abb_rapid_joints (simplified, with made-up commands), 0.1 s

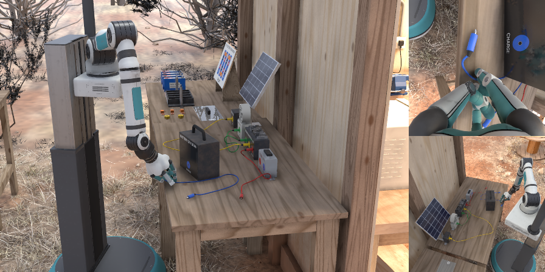R joints 55 65 103 63 41 -90, 420 -265 12, 40 44 -80, 87 -46 18, 29, tips 0 32 91, 8 -4 150, 3 8 150, -16 22 108, 18 6 106. Torso joints 872. Base. Camera 886 -2178 897, -16 93 -33, 99 17 -1
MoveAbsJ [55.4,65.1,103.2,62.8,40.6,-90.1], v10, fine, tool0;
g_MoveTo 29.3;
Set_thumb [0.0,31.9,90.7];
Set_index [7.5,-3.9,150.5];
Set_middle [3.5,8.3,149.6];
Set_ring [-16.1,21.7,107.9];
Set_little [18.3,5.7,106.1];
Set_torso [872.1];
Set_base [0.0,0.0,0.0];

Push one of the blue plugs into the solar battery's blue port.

MoveAbsJ [54.4,63.5,105.0,64.0,38.1,-91.2], v80, fine, tool0;
g_MoveTo 13.8;
Set_thumb [0.0,27.9,100.7];
Set_index [-3.0,-0.9,145.0];
Set_middle [-2.0,3.6,146.7];
Set_ring [-16.1,21.8,107.9];
Set_little [23.4,7.9,91.2];
Set_base [-0.1,0.2,0.0];
